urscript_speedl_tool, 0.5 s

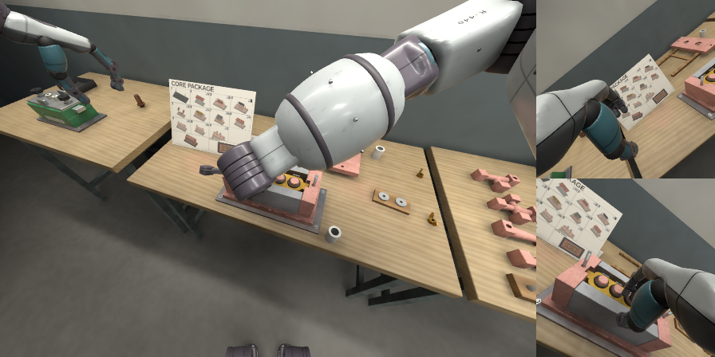R -8 442 350, 5 99 12, 32 -13 94, 37, tips 21 29 153, 29 87 155, 6 86 155. L -461 229 497, 1 100 0, -49 0 -87, 69, tips 21 -13 153, 29 -103 155, 6 -103 155. Base. Head 0 51. Camera 612, 0 78 63, 100 0 0

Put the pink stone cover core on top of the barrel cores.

speedl(in_tool([0.002, 0.003, -0.001, 0.00, 0.01, 0.00]), a=5) # right
rq_move(176) # right
set_thumb([0.000, 0.000, 0.000]) # right
set_index([0.000, 0.000, 0.000]) # right
set_middle([0.000, 0.000, 0.000]) # right
speedl(in_tool([0.000, 0.000, 0.000, 0.00, 0.00, 0.00]), a=5) # left
rq_move(107) # left
set_thumb([0.000, 0.000, 0.000]) # left
set_index([0.000, 0.000, 0.000]) # left
set_middle([0.000, 0.000, 0.000]) # left
set_base([0.000, 0.000, 0.000])
set_head([0.00, 0.00])
